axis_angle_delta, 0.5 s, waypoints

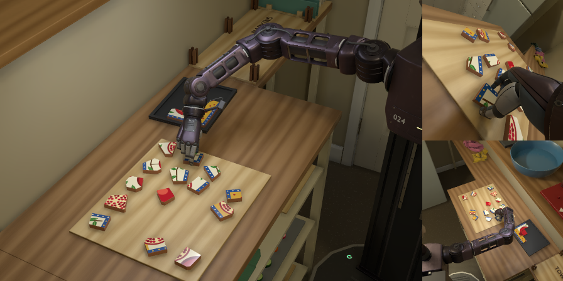R 453 -475 26, 0 0 -100, 85 53 0, 29, tips 12 10 105, 13 67 105, 5 36 62, -8 34 55, -18 33 50. Base. Camera 1419 526 1138, -57 -55 -60, -70 72 1

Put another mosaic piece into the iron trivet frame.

position: 0.0 0.0 0.0; gripper: 1.1; thumb: 0.1 1.1 -0.1; index: 0.1 -1.2 -0.1; middle: 0.0 0.0 -0.2; ring: 0.0 0.0 -0.2; little: 0.0 0.0 -0.2
base: 0.0 0.0 0.0
